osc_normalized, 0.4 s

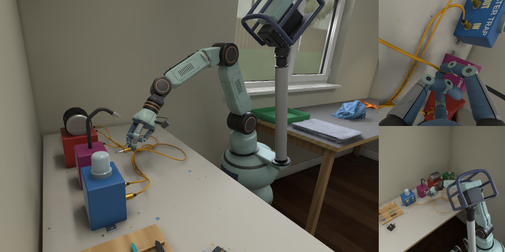R 606 108 899, 56 29 -77, 83 -13 55, 15, tips 0 29 102, 9 -1 141, -9 0 141. Base. Camera 833 855 1243, -50 -81 -32, -86 51 4

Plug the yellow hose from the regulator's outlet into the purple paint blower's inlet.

[0.055, -0.158, 0.012, 0.035, 0.022, -0.153, 0.74, 0.000, 0.000, 0.000, 0.000, 0.000, 0.000, 0.000, 0.000, 0.000, 0.000, 0.000, 0.000]
